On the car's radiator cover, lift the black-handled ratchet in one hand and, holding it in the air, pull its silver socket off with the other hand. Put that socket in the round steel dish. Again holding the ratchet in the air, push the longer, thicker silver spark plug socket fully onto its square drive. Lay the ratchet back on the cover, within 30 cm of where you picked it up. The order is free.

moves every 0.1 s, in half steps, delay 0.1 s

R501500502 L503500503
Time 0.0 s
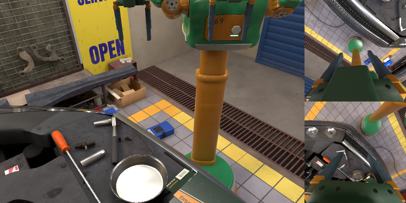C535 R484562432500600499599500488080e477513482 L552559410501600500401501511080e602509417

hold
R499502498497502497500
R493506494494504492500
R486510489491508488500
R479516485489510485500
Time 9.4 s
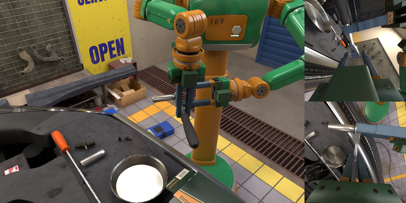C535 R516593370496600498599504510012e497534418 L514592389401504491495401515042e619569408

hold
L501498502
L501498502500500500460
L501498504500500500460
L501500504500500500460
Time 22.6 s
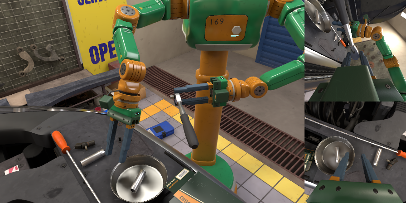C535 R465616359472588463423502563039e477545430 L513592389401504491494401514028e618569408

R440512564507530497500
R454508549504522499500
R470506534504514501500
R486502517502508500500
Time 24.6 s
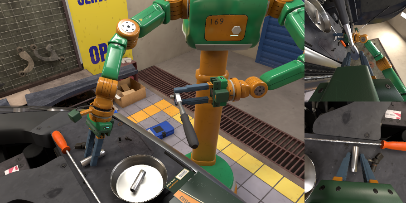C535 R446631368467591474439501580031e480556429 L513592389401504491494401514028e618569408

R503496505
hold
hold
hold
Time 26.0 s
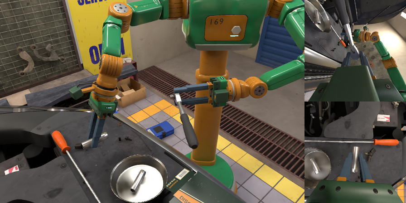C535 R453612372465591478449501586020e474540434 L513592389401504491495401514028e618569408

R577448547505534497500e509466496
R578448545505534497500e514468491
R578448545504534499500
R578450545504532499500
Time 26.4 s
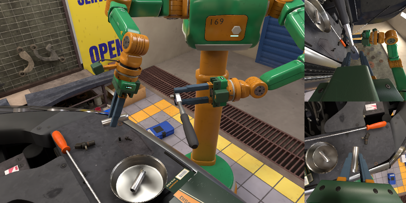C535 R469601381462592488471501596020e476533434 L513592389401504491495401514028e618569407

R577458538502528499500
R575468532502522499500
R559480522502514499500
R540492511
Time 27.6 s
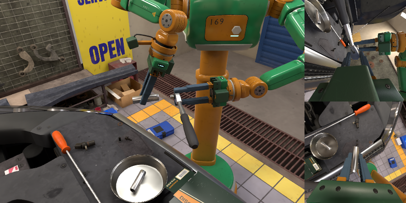C535 R489592388462592497490499600020e482529430 L513592389401504491494401513028e618569407

R522502511501512494500 L501498502516498502500
R526504512502514492500 L501498504520498503500
R528506513502514492500 L503498505522500503500
R524504512502512492500 L503498503518500502500
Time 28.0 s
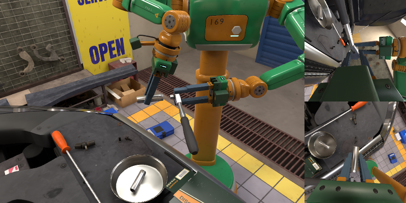C535 R493593390466594502499498600020e483529428 L513592389401504490496400499028e618569407

R518502510501510494500 L501498502512500503500
R511502507 L501498502508500502500
hold
hold
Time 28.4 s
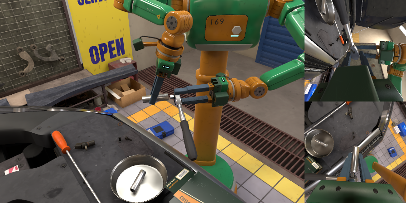C535 R496594391469595504505497600020e483530428 L513592389401504491497401488028e618568407

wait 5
R504500499
R507500497
R508498500
R508498502
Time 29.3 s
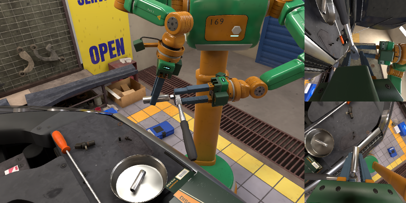C535 R496594390469595504505497600020e484530427 L513592389401504491497401489028e618568407

R505498497
R504498493
R503494495498500500500
R503490497
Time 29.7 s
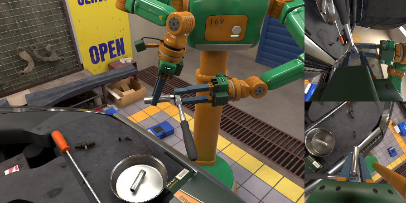C535 R497594389469595504504497600020e485530426 L513592389401504490497401489028e618568407

R504492499498500501500
R506496499499496504500
R509496498499492506500
R509496498497488505500
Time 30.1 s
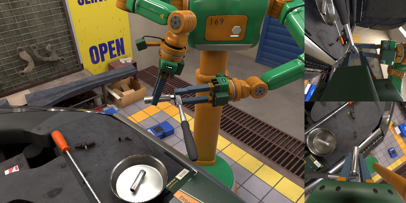C535 R497593389467594503502497600020e486529426 L514592389401504490497401489028e618568407

R507496497496484507500e511490496
R506496499498484510500
R506496501498490508500
hold
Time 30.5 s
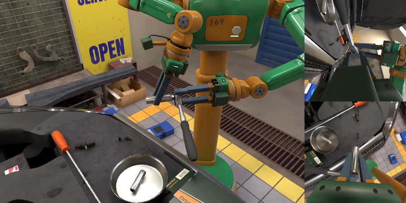C535 R498592388461592498491499600020e487527425 L513592389401504491497401489028e618568407

hold
hold
R509500504
R518498504
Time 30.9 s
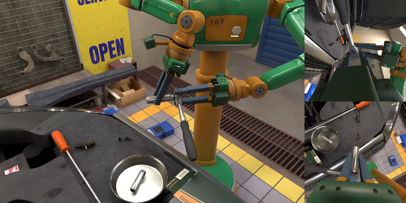C535 R499592388461592497491499600020e488527425 L513592389401505491496401489028e618568407

R523498505
R527498506
R523498505
R516498504
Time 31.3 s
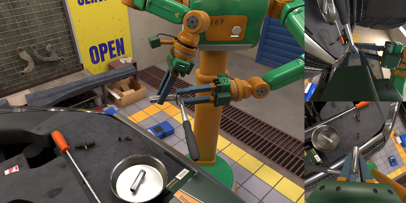C535 R501592388459591497491499600020e490527424 L515592389401504491497401489028e619568407

R505500503
R496500501
R491500502
R491498502
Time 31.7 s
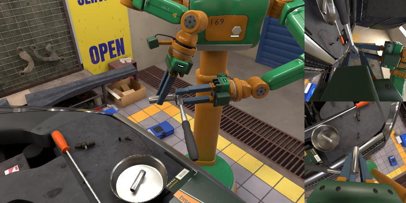C535 R500592388461592497490499600020e488527425 L514592389401505491497401489028e618568407

hold
hold
hold
R501500502500500500514
hold
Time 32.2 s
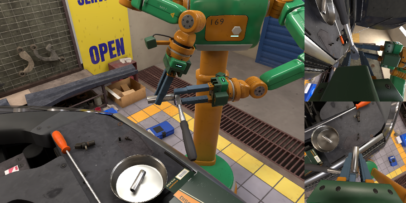C535 R499592388461592497490499600021e488528425 L513592389401505491497401489028e618568407

hold
hold
R505492503
R512480503
R518466502498502500500 L503496503494500501500
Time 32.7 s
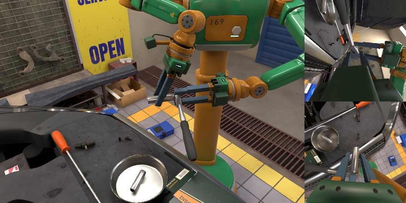C535 R500591388461592497490499600034e488527425 L513592389401505491496401489028e618568407

R524452502496508499503 L505496503485500501500
R526454496493520494500 L505498503478500499500
R523470489488534491500 L505498503469500499500
R520488484484544488500 L506496501467500499500
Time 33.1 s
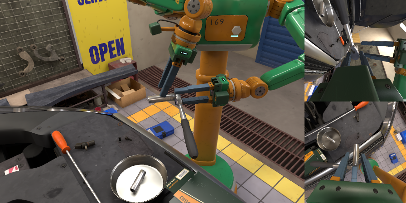C535 R504582387464593498501503600037e491523425 L514592389401504490496400500028e619569407

R519496480482550488500e514496493 L504496501474500498500
R519498480482554488500 L503498503482500498500
R519498482483556486500
R519498482483556486500
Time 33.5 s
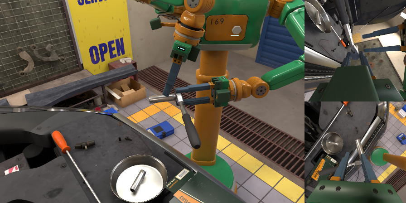C535 R508581382472596498539513591037e494523423 L515592389401504490494402516028e619570408

R519498480485554486500
R519498480487554487500
R517498481489556487500
R517498481489556485500
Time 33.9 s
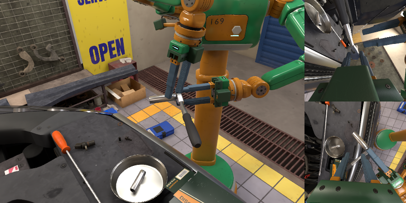C535 R512581377481598498574515566037e496525421 L515592389401504490494402516028e619570408

R519498480491556486500
R519500482493554488497e521504490
R516502483493552488500e519504488
R514512485494542488500e512510493
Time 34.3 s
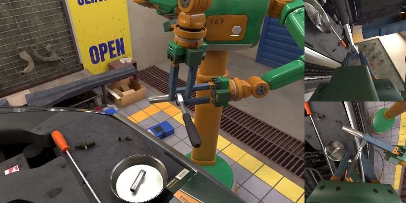C535 R515581373491600498595509529034e499525420 L515592389401504490494402516028e619570408

R510530492497528493500
R505542497499516498500
R501546502499506498500
R499536504
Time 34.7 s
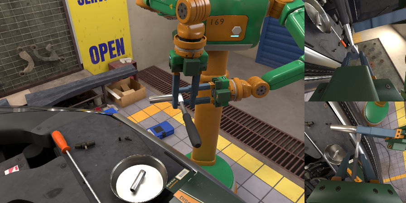C535 R516588370495600498599505510034e499529418 L515592389401504490494402516028e619570408

R499522504
R501510504500500500466
hold
hold
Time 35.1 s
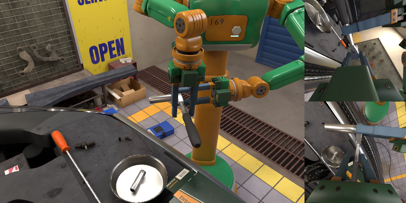C535 R516593370496600498599504510022e498531418 L515592389401504490494402516028e619570408

hold
hold
hold
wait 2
L503498505498500501520
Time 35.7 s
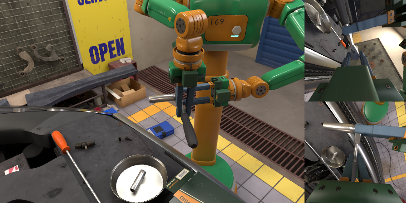C535 R516593370496600498599504509013e498531418 L514592389401504490494402516028e619570408

hold
hold
hold
L509498504
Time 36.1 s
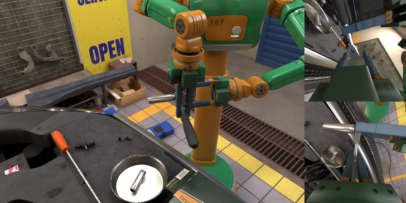C535 R516593370496600498599504510012e498531418 L515592389401504490495402517048e619570408

L525498506
R495498503 L548498507
R485498503 L570496510
R465504508 L572496510
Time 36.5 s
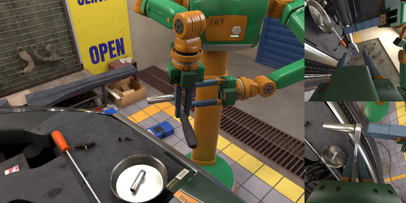C535 R514593370496600498599504510012e497531418 L524591390401504489494402517048e628568410

R443512516500498502500 L557498511
R424522528 L531498507
R411532539500498500500 L511498505
R408538544500498500500e439512541
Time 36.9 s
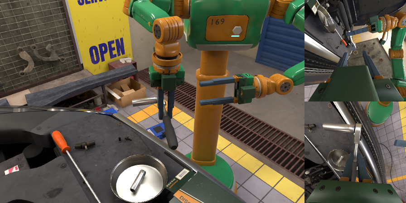C535 R499598375496600497599504512012e485534425 L532591391401504490495402517048e634565412

R409540547502496500500
R411538547
R411540547501498502500
R412540545501498502500
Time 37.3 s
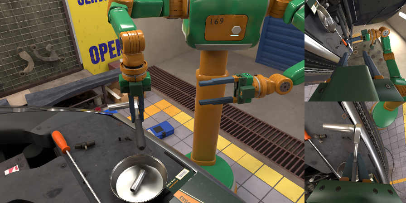C535 R479608384497600498599503514012e474538435 L532591391401504490495402517048e634565412

R413540546501498502500
R423544540501498502500
R439552531500498502500
R462558522
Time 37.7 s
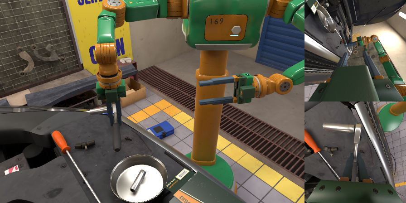C535 R463618392497600498599503516012e469544442 L532591391401504490495402517048e634565412

R485560511e505522487
R499552504e510516482
R503536503
R503520503
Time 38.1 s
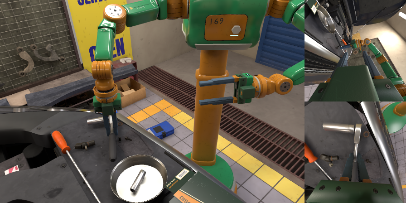C535 R460630393496600498599504516012e470548440 L532591391401504490495402517048e634565412

R503508503500500500500
hold
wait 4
L504500501
R502496500
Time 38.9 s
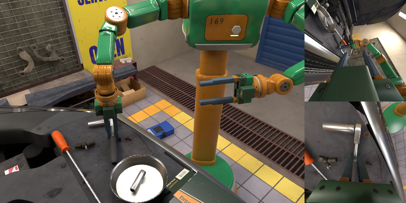C535 R460632393496600498599504516012e470549439 L532591391401503490495402517048e634565411

hold
L501500502
hold
R503498503500500500516
hold
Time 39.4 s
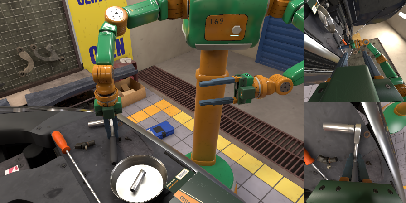C535 R460631393496600498599504516012e470549439 L532591391401503490495402517048e634565411

hold
hold
R501496502
R501488502
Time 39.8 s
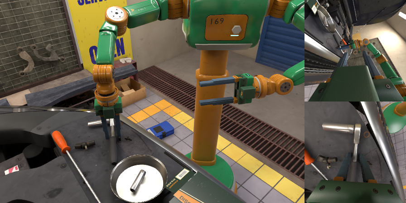C535 R460631393496600498599504516028e470549439 L532591391401503490495402517048e634565411

R503476503500500502513
R503454503
R501434502500500500522
R501422502
